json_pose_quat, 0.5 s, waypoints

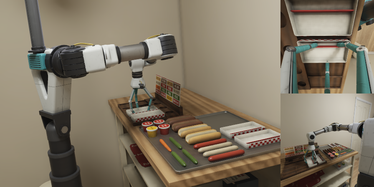R 518 -14 29, 4 7 -100, -52 86 4, 83, tips 0 -46 199, 41 22 199, -44 26 199. Base. Camera -560 -1188 504, 66 71 -23, 71 -69 -10
{"arm": {"position": [0.518, -0.014, 0.029], "rotation": [0.027, -0.268, 0.963, 0.029], "gripper": 0.083, "thumb": [0.000, -0.046, 0.199], "index": [0.041, 0.022, 0.199], "middle": [-0.044, 0.026, 0.199]}, "base": [0.000, 0.000, 0.000]}

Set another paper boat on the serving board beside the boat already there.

{"arm": {"position": [0.518, -0.014, 0.042], "gripper": 0.067, "thumb": [0.000, -0.043, 0.199], "index": [0.039, 0.024, 0.199], "middle": [-0.039, 0.021, 0.199]}}
